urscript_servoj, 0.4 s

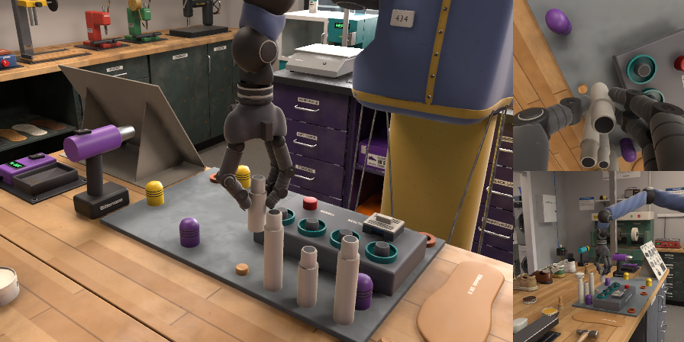R joints 109 18 -117 93 -68 17 8, 816 -25 1029, 1 1 -100, -91 42 0, 21, tips 0 -21 175, 15 22 177, -15 22 177. Torso joints 756. Base. Camera 1459 473 1428, -73 -56 -39, -61 79 0
servoj([1.9063, 0.3106, -2.0394, 1.6145, -1.1851, 0.2948, 0.1483])
rq_move(220)
set_thumb([0.000, -0.021, 0.175])
set_index([0.015, 0.022, 0.177])
set_middle([-0.015, 0.022, 0.177])
set_torso([0.756])
set_base([0.000, 0.000, 0.0000])

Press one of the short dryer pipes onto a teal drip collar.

servoj([1.9406, 0.3840, -1.9942, 1.8157, -1.2014, 0.2922, 0.2704])
rq_move(245)
set_thumb([0.000, 0.006, 0.162])
set_index([0.015, 0.001, 0.169])
set_middle([-0.015, 0.000, 0.168])
set_base([0.000, 0.000, 0.0003])
